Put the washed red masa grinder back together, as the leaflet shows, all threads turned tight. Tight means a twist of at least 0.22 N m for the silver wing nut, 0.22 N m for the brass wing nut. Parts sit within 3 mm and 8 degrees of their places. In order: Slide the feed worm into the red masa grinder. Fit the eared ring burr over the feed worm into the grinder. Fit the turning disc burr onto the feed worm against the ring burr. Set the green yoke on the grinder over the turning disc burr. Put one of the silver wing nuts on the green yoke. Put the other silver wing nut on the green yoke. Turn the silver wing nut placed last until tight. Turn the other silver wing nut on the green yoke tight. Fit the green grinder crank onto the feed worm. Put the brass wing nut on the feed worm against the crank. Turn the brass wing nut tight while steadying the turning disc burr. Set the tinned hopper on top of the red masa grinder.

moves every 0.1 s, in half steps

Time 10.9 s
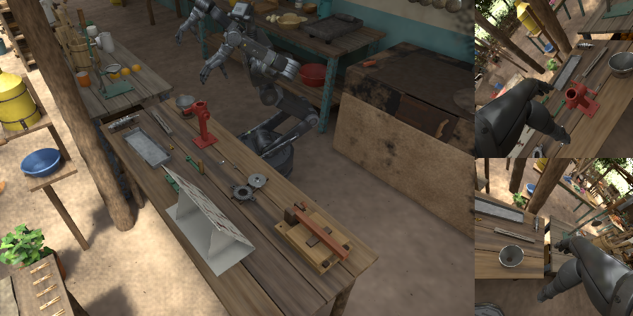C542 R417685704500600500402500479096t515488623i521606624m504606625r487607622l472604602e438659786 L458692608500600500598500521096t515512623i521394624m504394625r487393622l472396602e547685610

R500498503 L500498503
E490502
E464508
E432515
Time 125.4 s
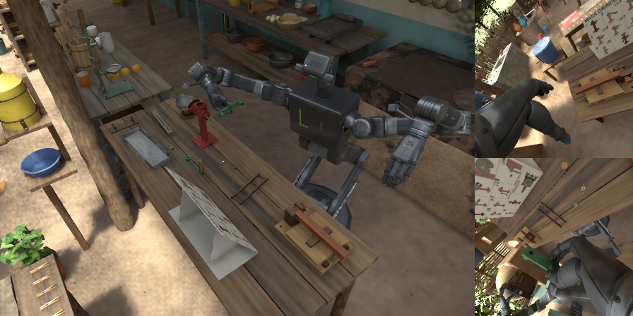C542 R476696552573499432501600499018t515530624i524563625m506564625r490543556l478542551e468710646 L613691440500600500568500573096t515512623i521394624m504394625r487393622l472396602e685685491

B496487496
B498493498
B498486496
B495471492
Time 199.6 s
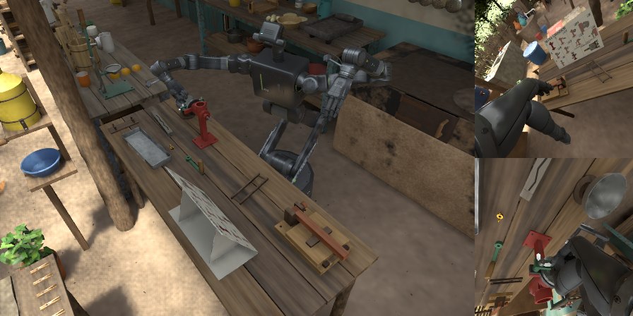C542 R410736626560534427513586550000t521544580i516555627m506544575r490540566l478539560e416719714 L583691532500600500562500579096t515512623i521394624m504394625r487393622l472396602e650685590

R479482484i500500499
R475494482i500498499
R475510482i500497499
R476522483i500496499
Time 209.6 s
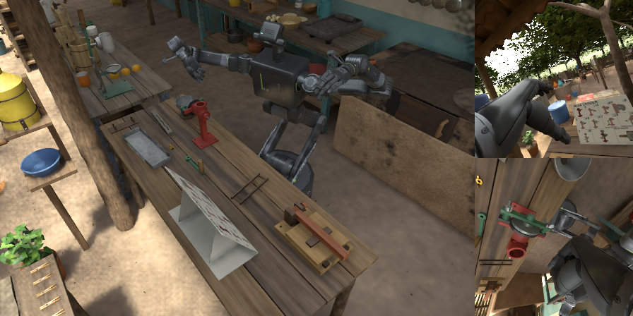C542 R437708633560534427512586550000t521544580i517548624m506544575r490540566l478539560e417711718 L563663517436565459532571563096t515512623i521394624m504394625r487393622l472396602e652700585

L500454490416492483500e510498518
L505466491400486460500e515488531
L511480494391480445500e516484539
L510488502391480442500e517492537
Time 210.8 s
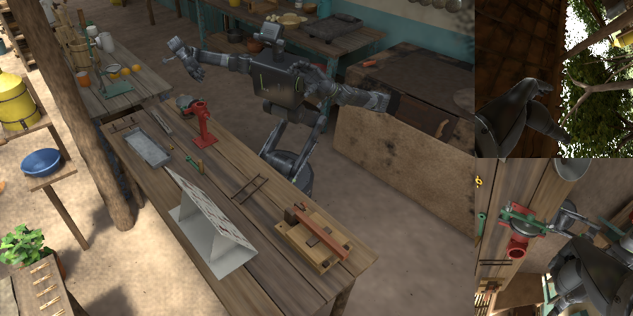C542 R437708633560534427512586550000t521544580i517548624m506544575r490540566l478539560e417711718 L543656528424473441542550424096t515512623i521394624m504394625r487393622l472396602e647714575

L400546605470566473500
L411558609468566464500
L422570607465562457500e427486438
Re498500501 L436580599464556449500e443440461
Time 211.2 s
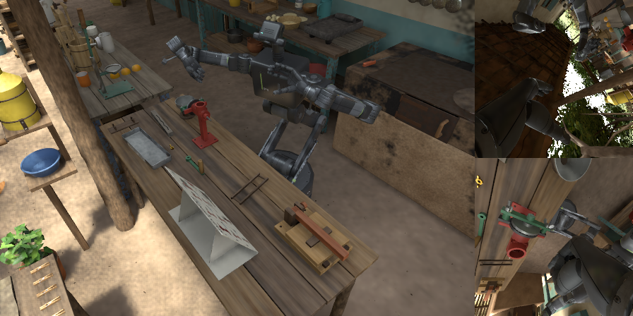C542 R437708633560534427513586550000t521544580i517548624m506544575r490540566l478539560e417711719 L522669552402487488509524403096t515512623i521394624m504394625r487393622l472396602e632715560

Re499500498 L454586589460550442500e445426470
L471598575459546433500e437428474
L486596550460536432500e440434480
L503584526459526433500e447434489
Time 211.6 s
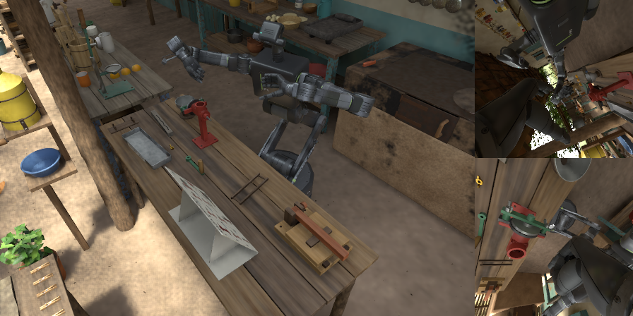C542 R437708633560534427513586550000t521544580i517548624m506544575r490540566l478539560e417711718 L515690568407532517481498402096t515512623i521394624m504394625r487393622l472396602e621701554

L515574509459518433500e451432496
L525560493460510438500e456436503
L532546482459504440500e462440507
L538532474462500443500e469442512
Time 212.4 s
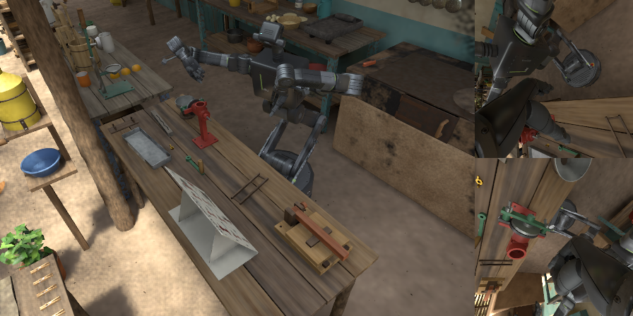C542 R436708633560534427513586550000t521544580i517548624m506544575r490540566l478539560e417711718 L528709560459591489463473411096t515512623i521394624m504394625r487393622l472396602e607677558

L529492479479492474500e487470513
L523492484484494480500e490478510
L515492490490496488500e495484509
L509496495495498494500e497492505
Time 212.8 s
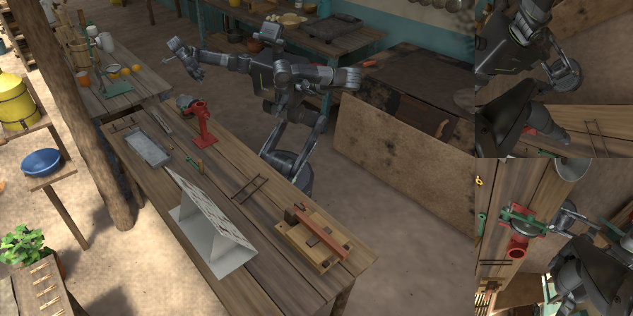C542 R436708633560534427513586550000t521544580i517548624m506544575r490540566l478539560e417711718 L534708555478594474463468413096t515512623i521394624m504394625r487393622l472396602e605673560

Le498498501
hold
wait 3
L504496502
hold
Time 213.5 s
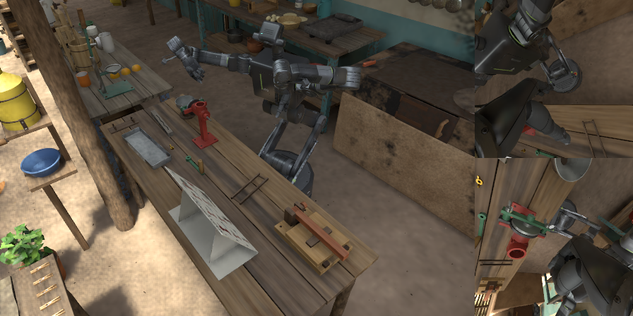C542 R436708633560534427513586550000t521544580i517548624m506544575r490540566l478539560e417711718 L535708554479594474463467413096t515512623i521394624m504394625r487393622l472396602e604672560

hold
L503498503
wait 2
L503498500
Li501500500r500505501
Lm501500500r500528499l501515506
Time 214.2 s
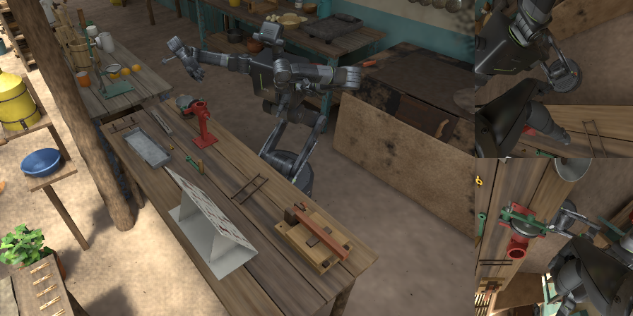C542 R436708633560534427513586550000t521544580i517548624m506544575r490540566l478539560e417711718 L535708555479594474463467413096t515512623i521394624m504394625r488394622l472396602e605672560

Li502500500m502500500r501560477l505546502
Lr502557452l507562477
Lr505531448l506545454
Lr502506469l504516459
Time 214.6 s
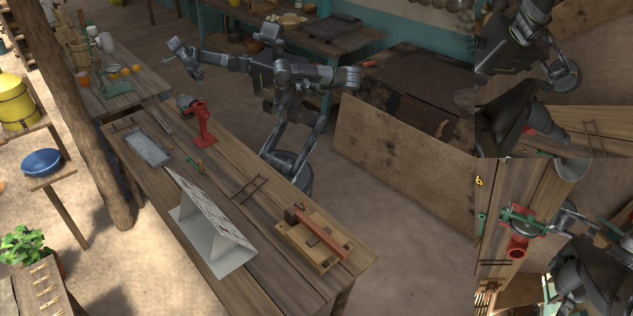C542 R436708633560534427513586550000t521544580i517548624m506544575r490540566l478539560e417711718 L535708555479594474463467413096t515512623i523394624m506394625r490460577l478461581e605672560

Lr500500490l501501481
Lr500500498l501500497
Lr500500499l501500498 B501499498
Ll500499497 B505496489
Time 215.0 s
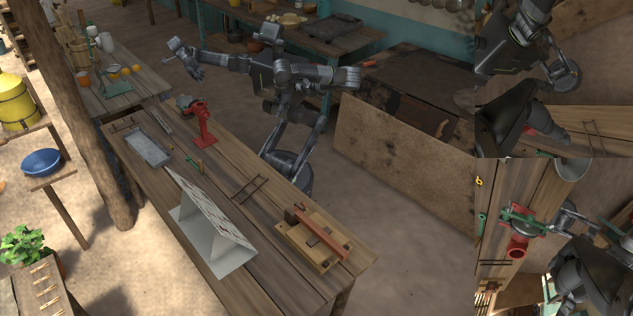C542 R436708633560534427513586550000t521544580i517548624m506544575r490540566l478539560e417711719 L535708555478594474463467413096t515512623i523394624m506394625r490460567l479462562e604672560

B511492475
B516487461
B521482449
B525478439
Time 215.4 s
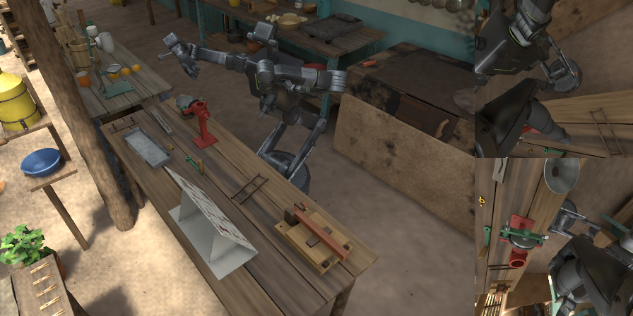C542 R425708644551534421518586548000t521544580i517548624m506544575r490540566l478539560e415711731 L514708555475594476453467418096t515512623i523394624m506394625r490460566l479461560e583672553

B528476433
B529474429
B529474429
B527476432
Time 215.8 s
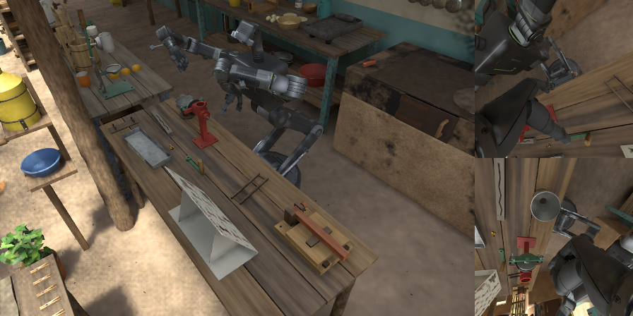C542 R404708668533534412528586543000t521544580i517548624m506544575r490540566l478539560e414711756 L473708563471594482437467430096t515512623i523394624m506394625r490460566l479461560e541672546

B525478438
B522481446
B518485457
B512490470
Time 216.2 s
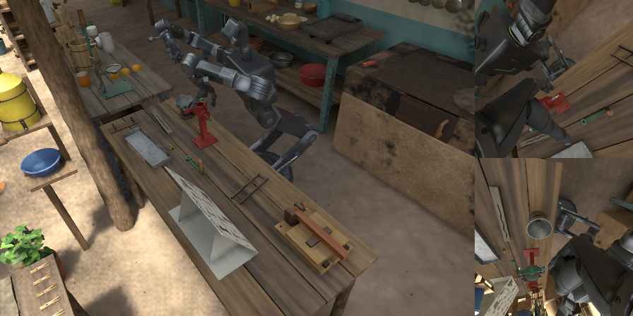C542 R393708691518533407535586538000t521544580i517548624m506544575r490540566l478539560e418711775 L443708575469594487426467441096t515512623i523394624m506394625r490460566l479461560e507672547

B506495485
hold
hold
hold
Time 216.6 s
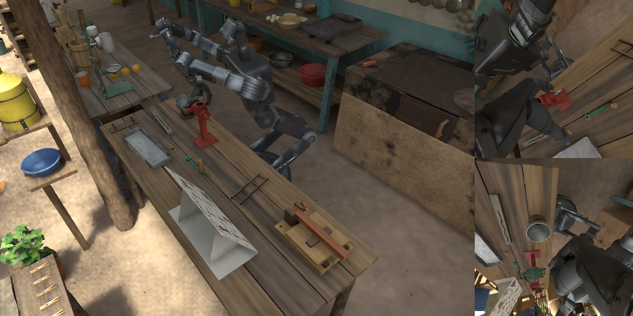C542 R393708694515534407536586537000t521544580i517548624m506544575r490540566l478539560e418711778 L439707577468594488425467443096t515512623i523394624m506394625r490460566l479461560e502672547

hold
hold
hold
hold
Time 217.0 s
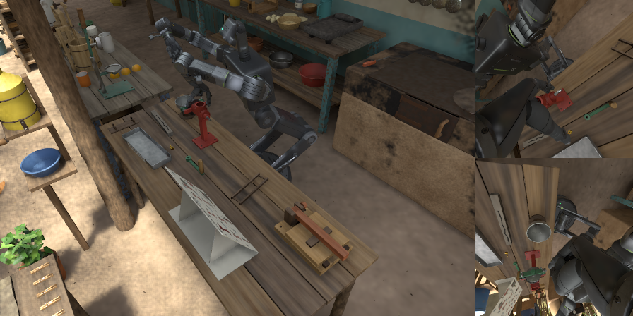C542 R392708694515534407536586537000t521544580i517548624m506544575r490540566l478539560e418711778 L438708577468594488424467443096t515512623i523394624m506394625r490460566l479461560e502672547

hold
L495518496501500496500t500497501i500506501m500503500
L485542494503500493500t500491501i500512501m500509500
L471570491504500489500t500488501i501514501m500512500
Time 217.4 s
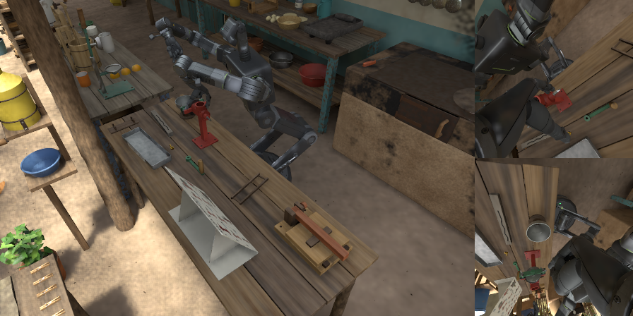C542 R392708694515534407536586537000t521544580i517548624m506544575r490540566l478539560e418711778 L437712577471595489424470443094t515508624i523402625m506398625r490460566l479461560e500674547

L466586489505500487500t500488500i501512500m500512500
L460604487506500483500t500489500i500511500m500512500e445534498
L456612485506500483500t500488500i500511500m500512500e439536502
L454616485506500483500t500493500i500504500m500512500e431544506
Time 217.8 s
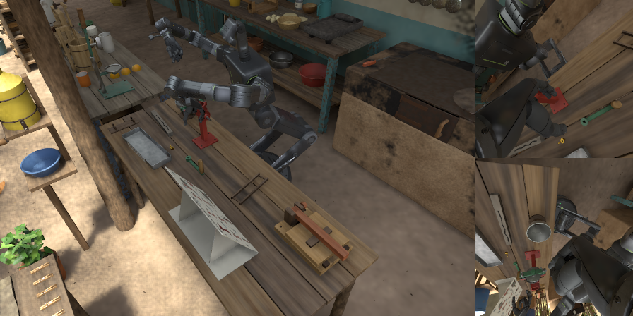C542 R392708694515534407536586537000t521544580i517548624m506544575r490540566l478539560e418711778 L429733574482598493421482442062t515493624i524417626m506414625r490460566l479461560e488681546

L456616485506500483500t500495500i500504500m500505500e427550511
L456616485507500481500t500496500m500504500
L456614485506500483500t500496500
L466604489505500487500t500498500i500502500
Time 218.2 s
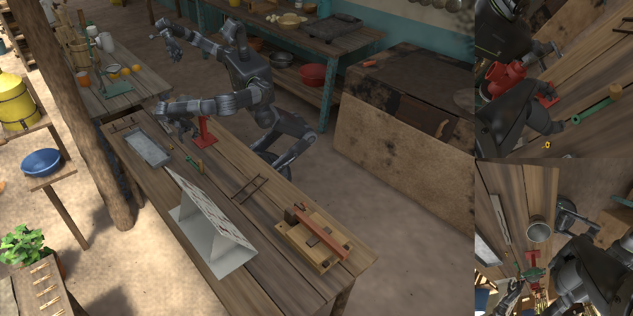C542 R392708694515534407536586537000t521544580i517548624m506544575r490540566l478539560e418711778 L419758571496600498419496441051t515487624i524421626m506421625r490460566l479461560e472693549

L478592491503500493500t500490499i500506499m500506499r500500498l500500498
L491568496501500496500t500498500i500501500m500501500r499500500l501500500
L499544497t500501500i500498500m501499500
R503498499 L503522499i500497500r500500501l500500501
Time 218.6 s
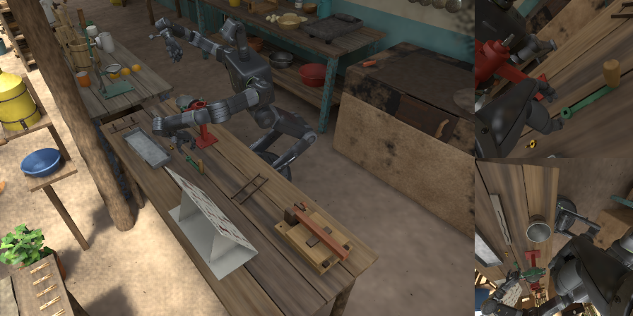C542 R392708694515534407536586537000t521544580i517548624m506544575r490540566l478539560e418711778 L416774570501600500419501441045t515483624i524423625m506423625r490460566l479461559e465702552

L503508499t500502500
Lm500499500
hold
hold
L500514500
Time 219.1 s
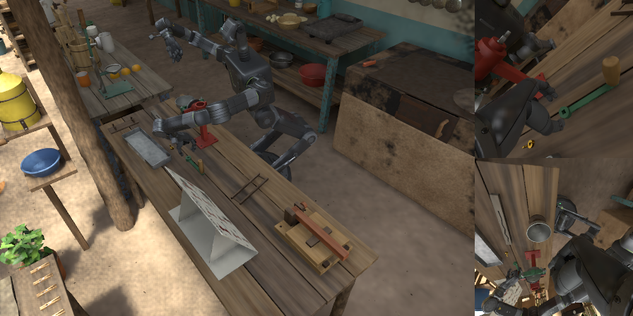C542 R392708694515534407536586537000t521544580i517548624m506544575r490540566l478539560e418711778 L416775570500600500419500441048t515485624i524422625m507422625r490460566l479461560e465703551

L499530502499498502500
L499540504
L501538503502498501500
L502532501e492514505
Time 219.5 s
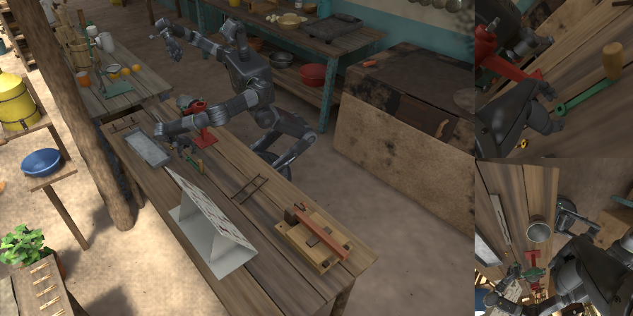C542 R392708694515534407536586537000t521544580i517548624m506544575r490540566l478539560e418711778 L416783571500600500420500440048t515485624i524422625m507421625r490460566l479461560e464707552

L503526499
L502514501
hold
hold
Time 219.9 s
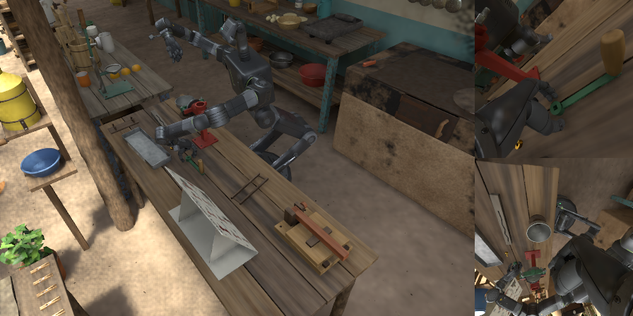C542 R392708694515534407536586537000t521544580i517548624m506544575r490540566l478539560e418711778 L416787571500600500420500440048t515485624i524422625m507421625r490460566l479461560e463709552

L503498499t500497500i500503500m500503500
Lt500495500i500505500m500505500
Lm500505500
Lt500496500i500504500m500505500
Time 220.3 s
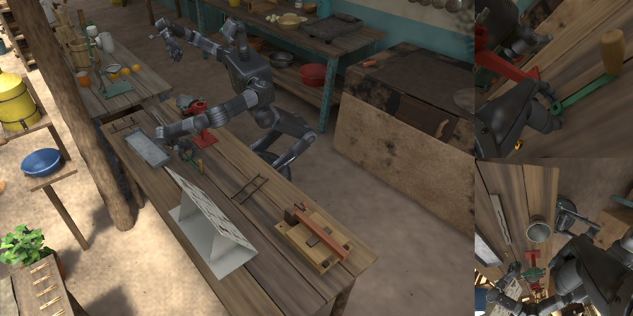C542 R392708694515534407536586537000t521544580i517548624m506544575r490540566l478539560e418711778 L416787571500600500420500440040t515481624i524426625m507426625r490460566l479461560e463709552

Lt500496500i500504500m500505500
Li500504500m500505500
Lt500496500i500504500m500505500
Lt500496500i500504500m500505500
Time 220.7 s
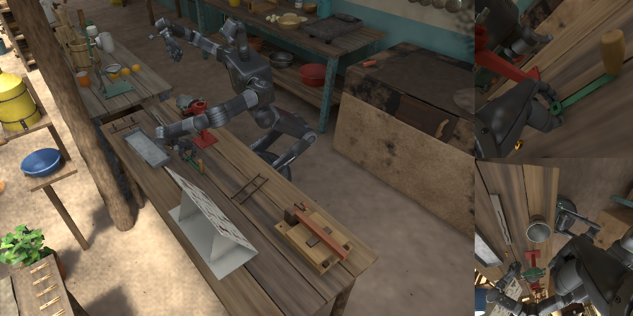C542 R392708694515534407536586537000t521544580i517548624m506544575r490540566l478539560e418711778 L416787571500600500420500440029t515476624i524431625m507433625r490460566l479461560e463709552

Lt500496500i500504500m500505500
Lt500496500i500504500m500505500
Lt500501500i500505500m499500500
Lt500494499i500502500m500502499
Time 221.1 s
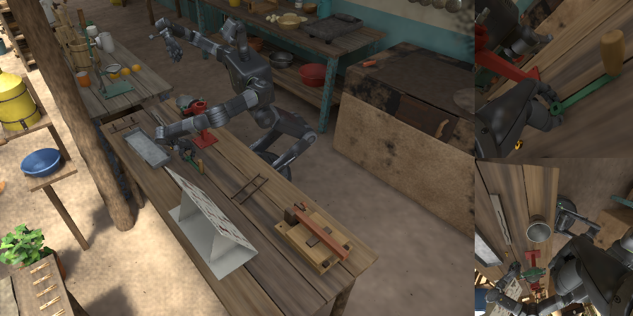C542 R392708694515534407536586537000t521544580i517548624m506544575r490540566l478539560e418711778 L416787571500600500420500440026t515476625i524435626m506436626r490460566l479461560e463708552

Lt501485496i499504498m500506497r500500497l500500498
Lt501482495i499505498m500507497l501500497
Li499507498r500500497
Lt502484496i499508498m499508497r500500497l501499497
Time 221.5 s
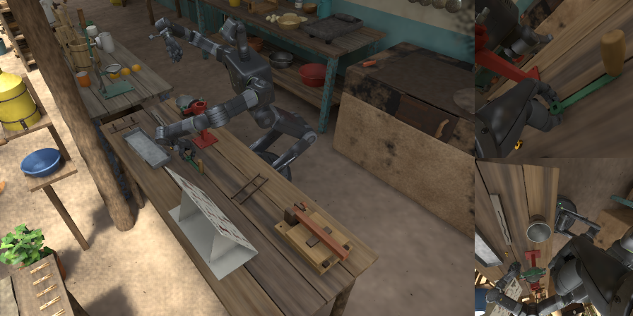C542 R392708694515534407536586537000t521544580i517548624m506544575r490540566l478539560e418711778 L416787571500600500420500440023t515473624i524434625m506436625r490460563l479461557e463709552

Lm499509497r500500497
Lr500500497l500500498
Lm500508497r500500497l500500498
L503496499
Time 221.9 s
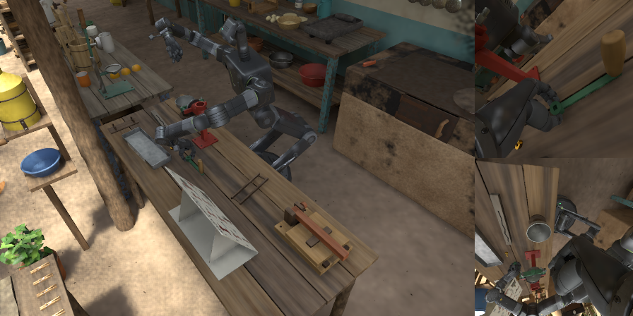C542 R392708694515534407536586537000t521544580i517548624m506544575r490540566l478539560e418711778 L416787571500600501420500440023t515473624i524435625m506437625r490460559l479460554e463709552

L501484496508498507500r500499497l500499498
L503470493518496515500
L503456486528494522500t502483495i498509498m500508497l500499498
L503448482533492526500t502481495m500509497r499499499
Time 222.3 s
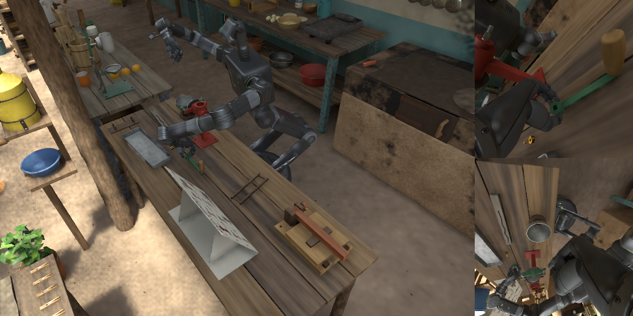C542 R392708694515534407536586537000t521544580i517548624m506544575r490540566l478539560e418711778 L415782570490599512422500438023t515473624i524435625m506437625r490459557l478459552e469707548

L499444480534488528500t503479494i498510497m500510496l500499499
L495446479535484531500t503477493i499511497m500511496r500498499
L493450478533482532500t503478493
L494454476531480531500
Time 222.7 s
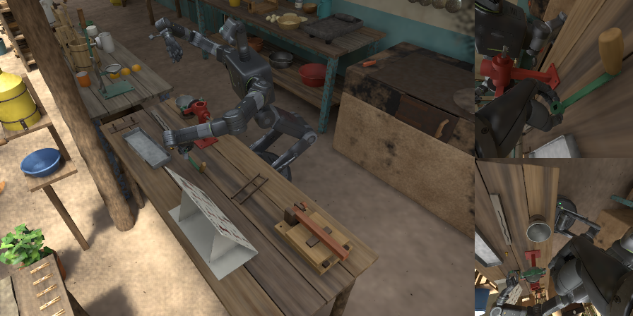C542 R392708694515534407536586537000t521544580i517548624m506544575r490540566l478539560e418711778 L413769566464587534430499429022t516473624i524435625m507437625r490457556l478458551e483708540

L495456479529478530500t502478493i498511496
L495460479528478532500
L497464480526478533500
L497468480525476535500
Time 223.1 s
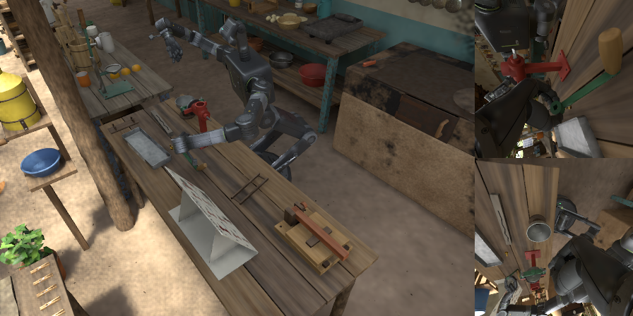C542 R392708694515534407536586537000t521544580i517548624m506544575r490540566l478539560e418711778 L411760561438567542443499418022t516473624i524435625m507437625r490457556l478458551e496712535

L498472482523476535500
L500476483521476534500
L499478485521474536500
L500480489518474537500
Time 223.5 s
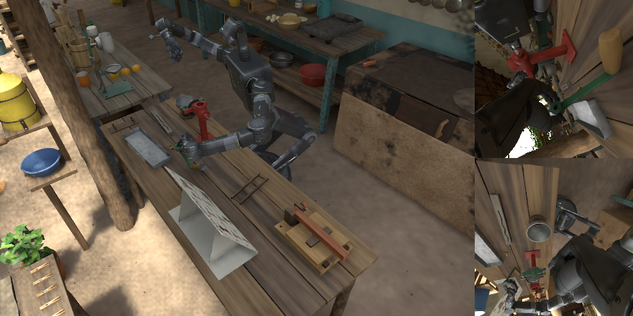C542 R392708694515534407536586537000t521544580i517548624m506544575r490540566l478539560e418711778 L410755558417542536460500408022t517473624i524435625m507437625r490457556l478458551e510717533

L503474493515474538500
L505462493514474537500
L510440497511474534500
L521422506506480528500
